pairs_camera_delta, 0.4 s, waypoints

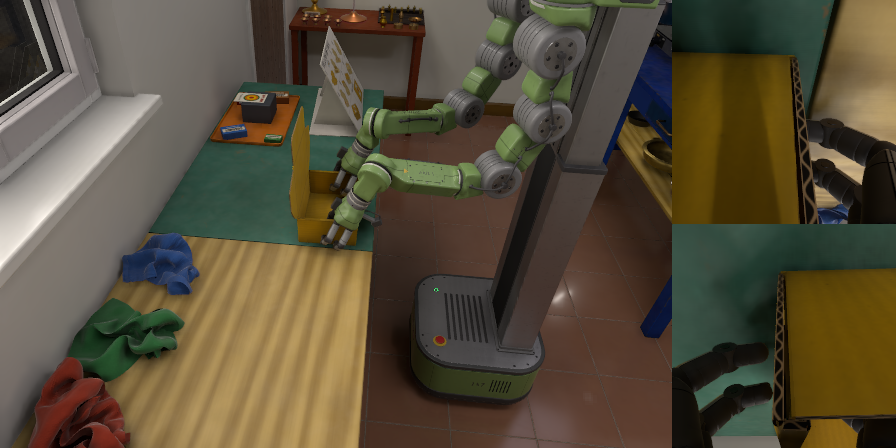R 0 -109 1515, -46 67 58, -8 62 -78, 20, tips 19 -19 129, 18 17 128, -18 17 129, -18 -18 129. L -20 45 1342, -48 67 57, -8 62 -78, 5, tips 19 11 128, 18 -10 127, -18 -10 128, -18 11 129. Base. Camera 877, 2 -78 -62

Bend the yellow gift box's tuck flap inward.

R: position x=+5 y=-60 z=-53 rotation rx=-2.5 ry=+7.6 rz=-1.6 grip=+1 thumb thumb_x=+0 thumb_y=+0 thumb_z=+2 index index_x=+0 index_y=+1 index_z=+2 middle middle_x=+0 middle_y=+2 middle_z=+1 ring ring_x=+0 ring_y=-1 ring_z=+2 | L: position x=+0 y=+7 z=+6 rotation rx=+0.5 ry=-0.5 rz=+1.3 grip=-5 thumb thumb_x=+0 thumb_y=-4 thumb_z=-3 index index_x=+0 index_y=+9 index_z=-5 middle middle_x=+0 middle_y=+10 middle_z=-5 ring ring_x=+0 ring_y=-12 ring_z=-7 | base forward=+0 left=+0 turn_left=+0.0
